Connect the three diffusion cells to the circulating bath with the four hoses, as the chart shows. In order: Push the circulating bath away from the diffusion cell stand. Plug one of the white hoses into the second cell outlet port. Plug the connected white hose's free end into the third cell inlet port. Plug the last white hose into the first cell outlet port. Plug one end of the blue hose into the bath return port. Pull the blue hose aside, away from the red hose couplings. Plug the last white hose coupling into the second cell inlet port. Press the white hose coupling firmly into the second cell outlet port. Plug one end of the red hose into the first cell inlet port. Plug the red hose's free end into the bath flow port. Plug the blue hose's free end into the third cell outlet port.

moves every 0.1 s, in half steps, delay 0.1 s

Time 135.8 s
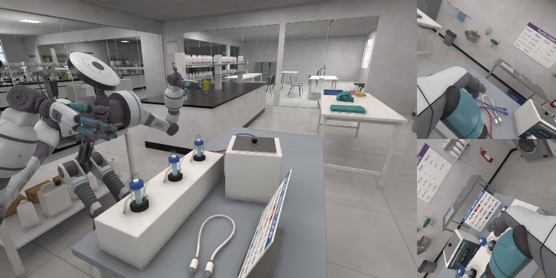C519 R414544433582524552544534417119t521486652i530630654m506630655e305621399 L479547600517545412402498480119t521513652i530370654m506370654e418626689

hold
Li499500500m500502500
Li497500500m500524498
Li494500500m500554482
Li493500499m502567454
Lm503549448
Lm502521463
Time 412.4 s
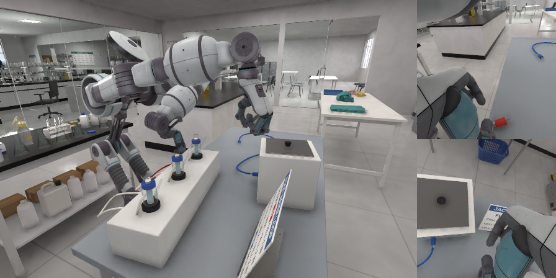C519 R531554426471588536556547431009t524537633i526579636m509554593e427514464 L467610520543590504511499401018t524469633i525414635m509446593e496515572

L526528504t500494499i501507498m500500497
L536540506t500498500i500502500m500499500
L538546506t500496499i500504499m500500499
L528544505t500501501i500498501m500500501
L516538502501498498500
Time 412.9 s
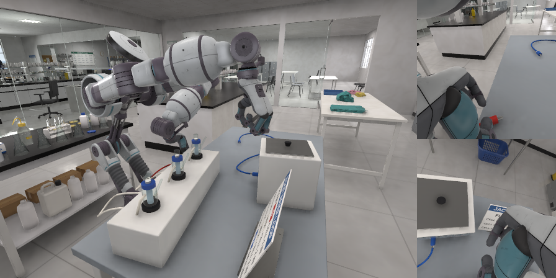C519 R531554426471588536556547431009t524537633i526579636m509554593e427514464 L474618521543590506512501401012t524465633i526420634m509446592e499521574

L506530500m500500501
L502522501t500501500
L500512500
hold
hold
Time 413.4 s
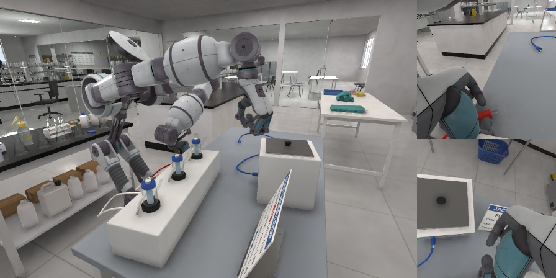C519 R531554426471588536556547431009t524537633i526579636m509554593e427514464 L476624521544590507513501401014t524466633i526417635m509446593e499525573

hold
L498500499
L498504499499502502500
L496508499
L498508499498502499500
L501508498
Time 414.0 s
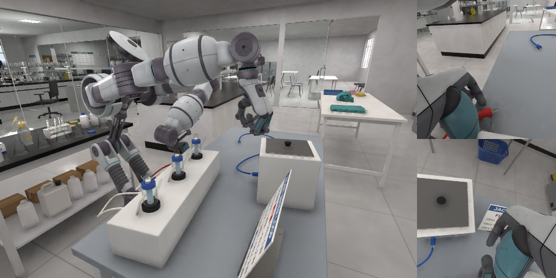C519 R531554426471588536556547431009t524537633i526579636m509554593e427514464 L475626521543590505512500401014t524466633i526417635m509446593e499525572

L500508500
L500510500
L500508500
L500508500
hold
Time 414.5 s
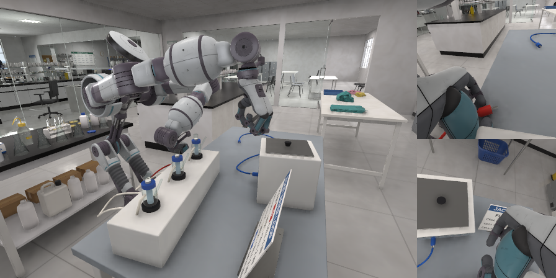C519 R531554426471588536556547431009t524537633i526579636m509554593e427514464 L475627521544590505512500401014t525466633i526418635m509446593e499527572

L500500500
hold
Lt499500500
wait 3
Lt500499500i500501500
Lt500495500i500505500
hold
Li501505500
Li501505500
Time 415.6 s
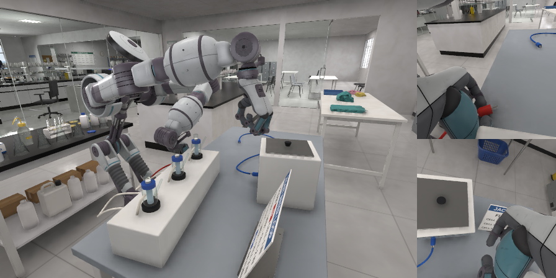C519 R531554426471588536556547431009t524537633i526579636m509554593e427514464 L475627521544590505512500401008t525462633i526422635m509446593e499527572

Li501505500
Lt499499500i500505500
Lt500501499i500501499
Lt500496498i500504497m500500497
Lt501492496i502508495m500501496
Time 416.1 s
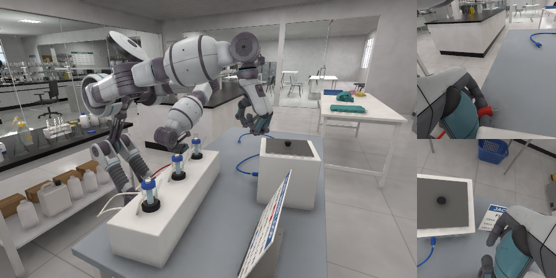C519 R531554426471588536556547431009t524537633i526579636m509554593e427514464 L475627521544590505512500401005t524462632i527426635m509446592e499527572

Lt501493497i501506497
Lt500496499i500504499m500500496
Lm500500496
Lm500500496
Lt501496499m500500496
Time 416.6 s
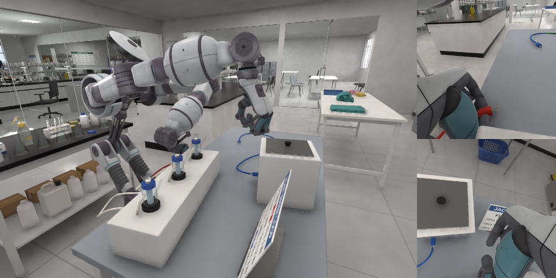C519 R531554426471588536556547431009t524537633i526579636m509554593e427514464 L475627521544590505512500401004t524460632i527427635m509446586e499527572

hold
Lm500500496
hold
Lm500499497
hold
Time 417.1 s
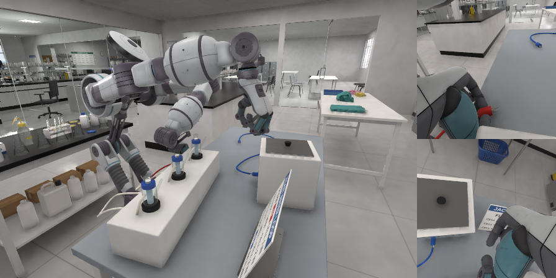C519 R531554426471588536556547431009t524537633i526579636m509554593e427514464 L475627521544590505512500401004t524461632i527427635m509445580e499527572

hold
L500496500m500499499
L500488500
L500472500499502502500
L502458501499506504500
L503458503496516505500
